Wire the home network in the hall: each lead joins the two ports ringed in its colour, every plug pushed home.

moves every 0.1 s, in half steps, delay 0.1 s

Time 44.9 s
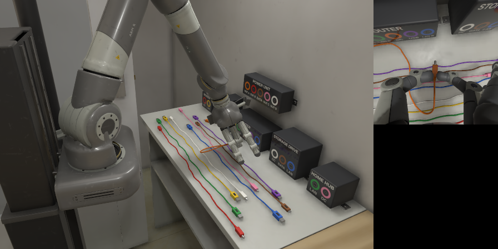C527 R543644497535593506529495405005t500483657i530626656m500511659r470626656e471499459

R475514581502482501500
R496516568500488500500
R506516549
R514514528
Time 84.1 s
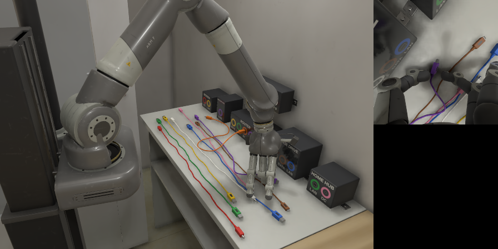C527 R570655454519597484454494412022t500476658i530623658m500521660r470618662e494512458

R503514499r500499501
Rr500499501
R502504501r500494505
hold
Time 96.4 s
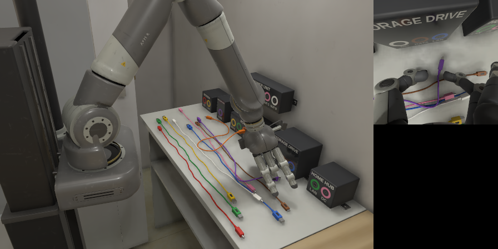C527 R568650458533594498519492402031t500471658i530625657m500526660r470619662e490503446

hold
Rt500505500m500495500r500505495
hold
Rm500495500
Rt500503500m500496500
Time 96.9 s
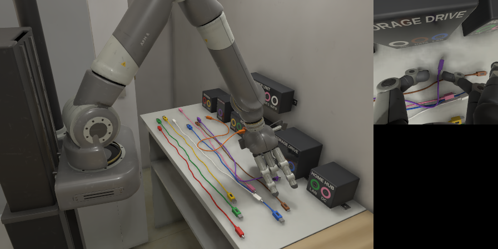C527 R568650458533594498519492402023t500476658i530625657m500522660r470619662e490503446

hold
Rt500499500m500499500
Rt500503498i500497502m500493497r500504496
Rt500502500i500500501m500499500r500506495
Rt500504498i500498502m500493497r500504496
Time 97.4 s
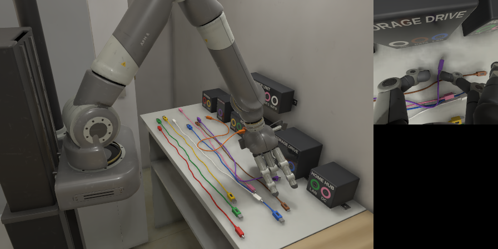C527 R568650458533594498519492402016t500477657i530623658m500517659r470619662e490503446

Rt500501501i500502499m500503501r500505496
Rr500503497
Rm500504502
hold
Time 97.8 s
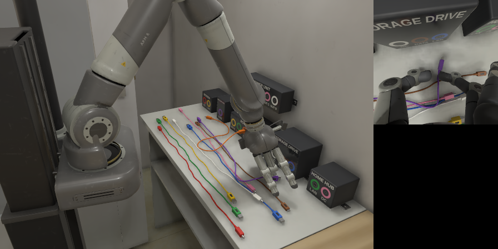C527 R568650458533594498519492402016t500479658i530625657m500518659r470624658e490503446

R503502497t500498500m500502500
R510506492498502499500m500502500
R515510487496504500500
R515512487496506500500
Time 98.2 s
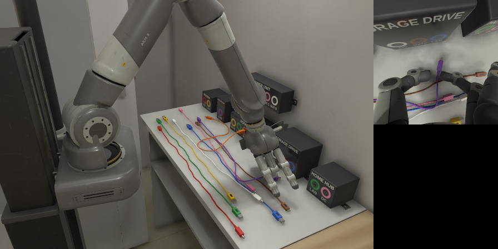C527 R569651457533594497518491402019t500478658i530625657m500520660r470625657e492505447

R514514489496506498500
R510518493498506499500
R503522497
R503520499
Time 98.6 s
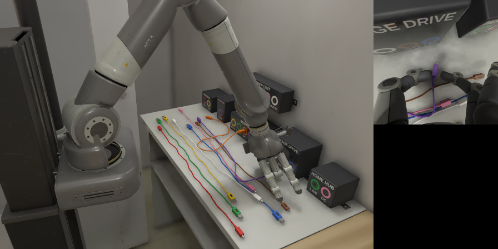C527 R572654455533594494513489402020t500477658i530625657m500520660r470625657e494508450

R500514500498500499500
hold
hold
hold
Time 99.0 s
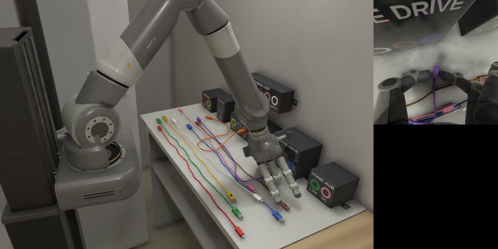C527 R572657455533594493513488402020t500477657i530625657m500520660r470625657e495509452

Rt500505500m500496500
Rm500495500
Rt500505500m500495500
Rt500504500m500495500
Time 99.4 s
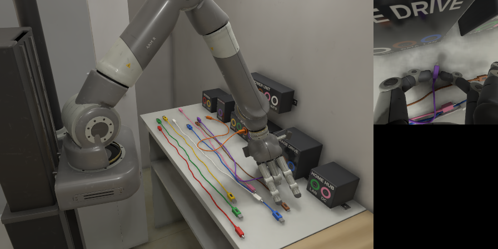C527 R572657455533594493513488402012t500481658i530625657m500517660r470625657e495509452

Rm500495500
Rt500503500m500495500
Rt500501499m500496498r500499501
Rt500506496i500496503m500489493r500494505
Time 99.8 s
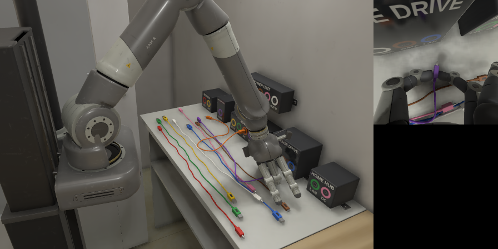C527 R572657455533594493513488402007t500483658i530625657m500513661r470625657e495509452

Rt500510493i500492506m500483488r500493506
Rt500511493i500493506m500482488r500492506
Rt500512493i500492506m500481489r500492506
Rt500511494i500492506r500492506
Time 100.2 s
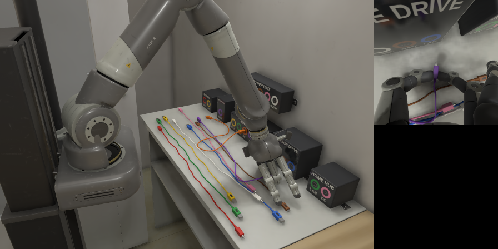C527 R572657455533594493513488402004t500484657i530618663m500512659r470617663e495509452

Ri500492506r500492505
Ri500492505r500492505
Ri500492505r500492505
Ri500494504r500492505
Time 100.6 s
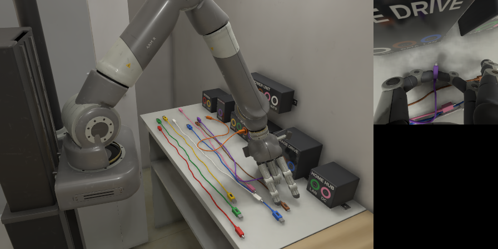C527 R572657455533594493513488402004t500484657i530607670m500511659r470608669e495509452

Ri500493504r500492505
Ri500507495r500508495
Ri500512492r500512492
Rr500512492
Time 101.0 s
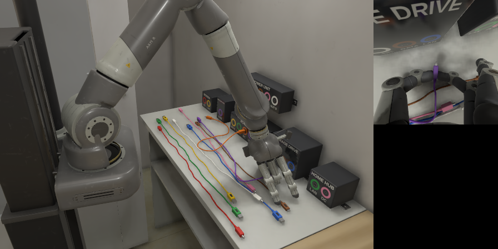C527 R572657455533594492513487402004t500484657i530606671m500511659r470610669e495509452

Ri500512492r500511491
Ri500510492
Ri500509492r500504496
Ri500507493
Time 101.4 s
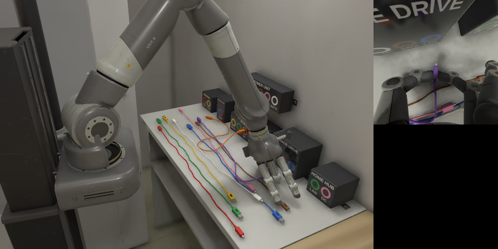C527 R572657455533594493513488402004t500484657i530620661m500511659r470620661e495509452

hold
hold
hold
R500488500
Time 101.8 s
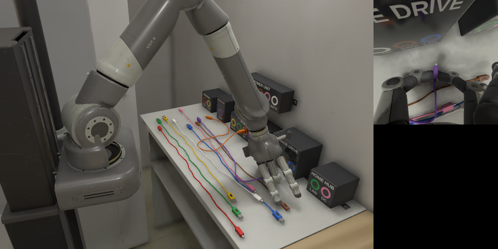C527 R572657455533594493513488402004t500484657i530626655m500511659r470620662e495509452

R501478498500502500500
R501480487500512500500
R502488477500524500500
R501492470500532500500
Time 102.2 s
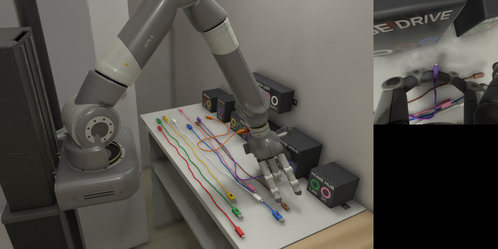C527 R572653453533594491507488401004t500484657i530626655m500511659r470619662e493507452

R497492463500536500500
R494492460500540500500e494502513
R490494458500544500500e496504514
R486496454499548502500
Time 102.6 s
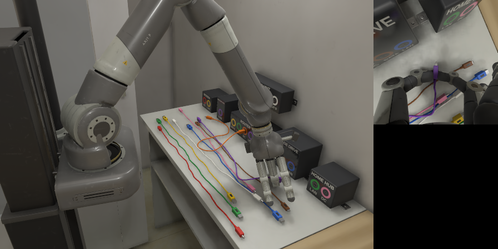C527 R571651445529594482478489403004t500484657i530626655m500511659r470619662e491508455

R479498453497550501500
R474500455498552499500
R468500459500552500500
R463500461499554502500
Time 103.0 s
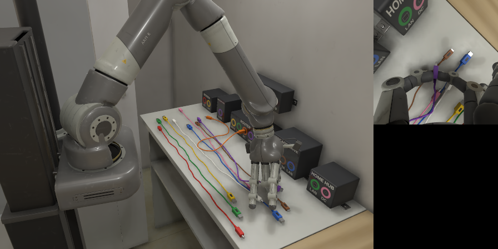C527 R566651434520594472442488419004t500484657i530626655m500511659r470619662e490509459

R459500464497554501500
R456500471497554501500
R452500474499554502500
R451500478499552502500
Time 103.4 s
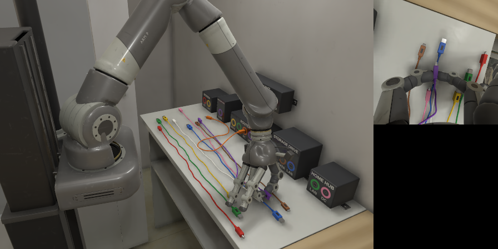C527 R556651427506594466414488450004t500484657i530626655m500511659r470619662e489511464

R453500483500550500500e490516533
R453500492500548500500e485524548
R455500497499544502500e485526548
R459500499499540502500e486528546
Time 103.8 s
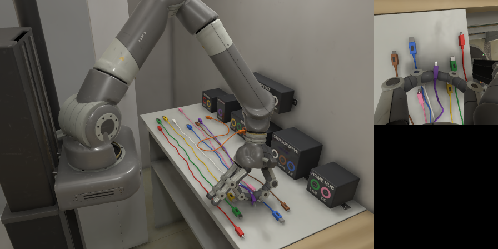C527 R545651424493594467402488486004t500484657i530626655m500511659r470619662e486515472

R462500501499538502500e486530546
R466500502499534502500e486530542
R474500504499526502500e489526534
R486500502500514500500e494514519
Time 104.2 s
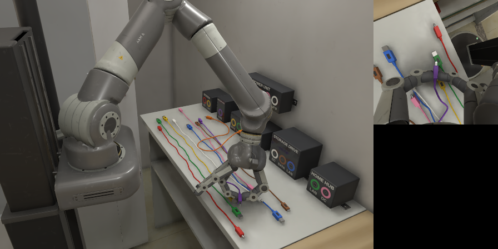C527 R537651424484594470402488514004t500484657i530626655m500511659r470619662e482521481

hold
hold
R500500500
hold
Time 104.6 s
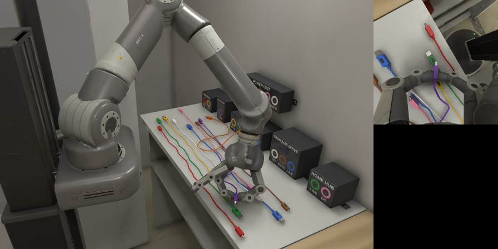C527 R536651425483594470402488518004t500484657i530626655m500511659r470619662e482522482

hold
R516500507501490503500
R535498516500478504500
R548498520499466506500
R553498524499456508500
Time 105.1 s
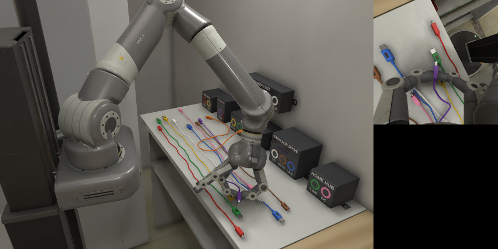C527 R541651427484594469401485506004t500484657i530626655m500511659r470619662e484523482

R550498525499452508500
R545498527500450509500
R539498526499450506500
R536498527498450505500
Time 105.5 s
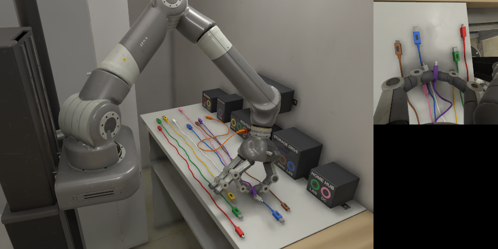C527 R552650432490592463407478470004t500484657i530626655m500511659r470619662e485524482

R530498531497452507500
R527500532495452506500
R525500533495450506500
R521498536496450505500
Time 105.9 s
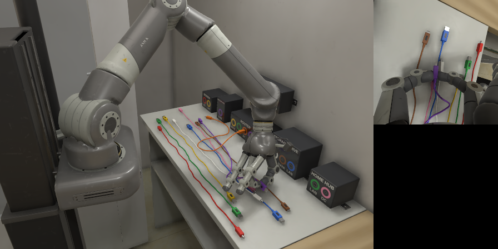C527 R559650439500591458427472438004t500484657i530626655m500511659r470619662e484524483

R518498537494452504500
R514500537492452503500e482494505
R512500541492452503500
R510500542492452503500
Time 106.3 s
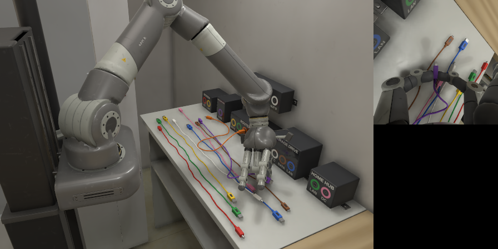C527 R563650448513589456456466417004t500484657i530626655m500511659r470619662e480523484

R507500543492452503500
R504502546493452501500
R500502548493450501500
R497502551491450500500
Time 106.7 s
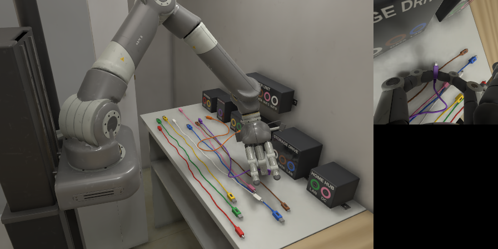C527 R564650458528587459490460409004t500484657i530626655m500511659r470619662e473521486

R492502556492452499500
R488502560493458497500
R483502558495470498500
R482502554498482499500
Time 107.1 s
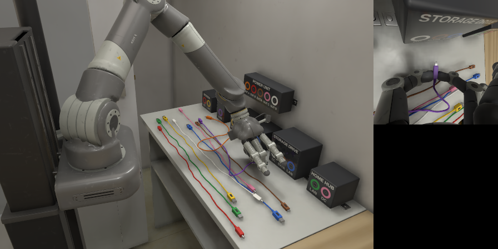C527 R563651471542584465521454414004t500484657i530626655m500511659r470619662e465521490

R486502542500492500500
R489502528
R493502515
R497502507
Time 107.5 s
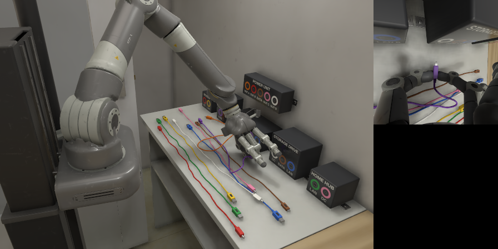C527 R560651479544584467526453415004t500484657i530626655m500511659r470619662e461522492

hold
hold
hold
R500482496496500498500
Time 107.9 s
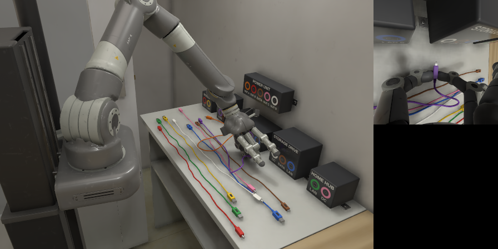C527 R559651480544584467526453415004t500484657i530626655m500511659r470619662e461522492

R496468494490498498500
R493464497483496494500
R495466498474496490500
R494470499469496490500e450540537
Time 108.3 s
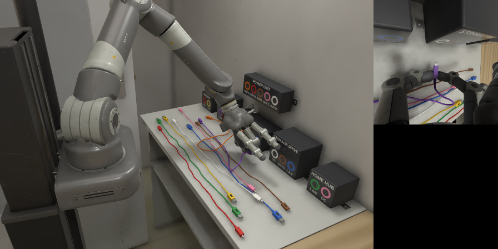C527 R559645478547579460526445421004t500484657i530626655m500511659r470619662e453524495

R493474501467496490500e453546536
R495474502468496488500
R493474506468496488500
R492474507470496489500
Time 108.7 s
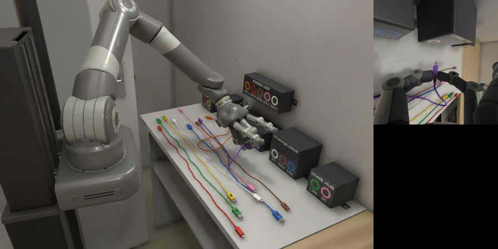C527 R557638478554563445523426437004t500484657i530626655m500511659r470619662e443534503

R492474507470496489500
R492476507476496489500
R494482508484498493500
R497488503491498496500
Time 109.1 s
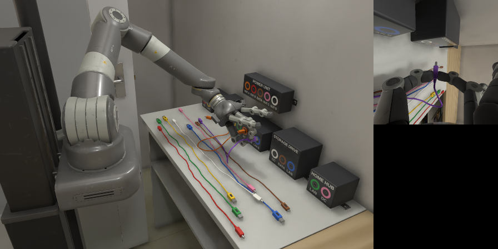C527 R556632480561547436519414453004t500484657i530626655m500511659r470619662e435543507

R499494502495500498500
hold
R500500500
hold
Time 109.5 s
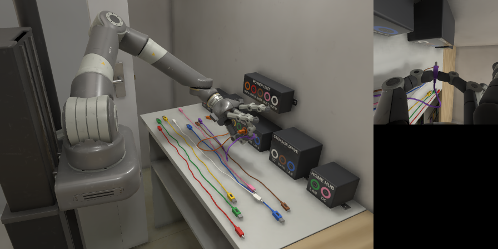C527 R556631481561544435517412457004t500484657i530626655m500511659r470619662e434544507

hold
hold
R492502512505500502500
R484504526511500505500
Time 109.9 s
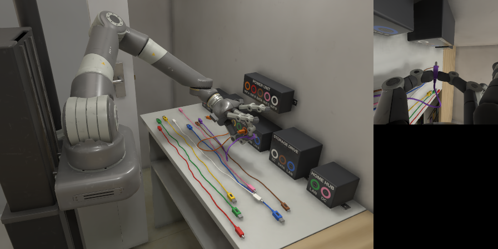C527 R555631482561546435518412455004t500484657i530626655m500511659r470619662e434543507

R478506534515500507500
R479508537520500509500
R482510536525500509500
R483514534525500509500
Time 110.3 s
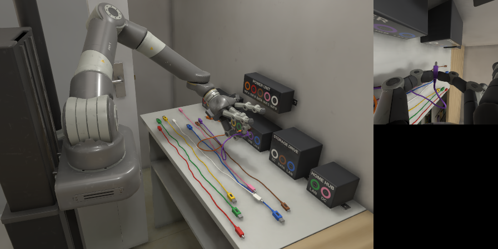C527 R550633490558558443523421443004t500484657i530626655m500511659r470619662e434535503

R484518535522498510500
R489518534520498509500
R493516525515500507500
R495512515509500504500
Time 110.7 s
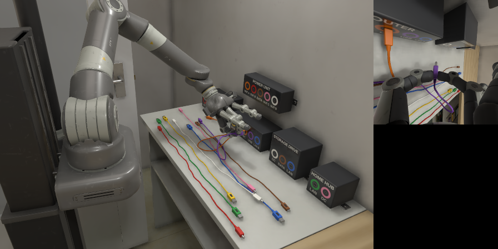C527 R548637497555569452527431433004t500484657i530626655m500511659r470619662e437530500

R496508509
R498504505502500501500
hold
hold
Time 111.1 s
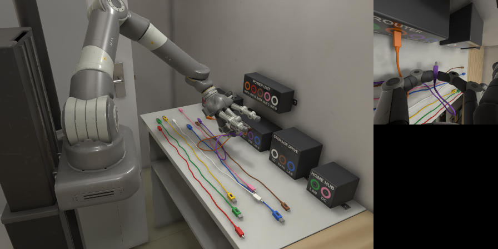C527 R547639499554570454528433431004t500484657i530626655m500511659r470619662e437530500

hold
hold
hold
hold
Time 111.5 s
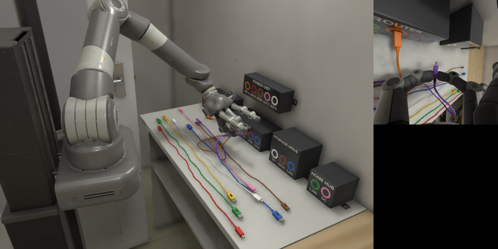C527 R547639499554570454528433431004t500484657i530626655m500511659r470619662e437530500

R497512492507494503500
R496524485513488506500
R497526481516486507500
R498524486518484508500
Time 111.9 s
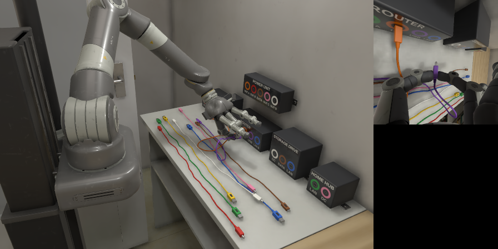C527 R546643496554575463536440429004t500484657i530626655m500511659r470619662e439525497

R498524486517484510500
R499524487517484510500
R501526487517484510500
R503526488516484509500
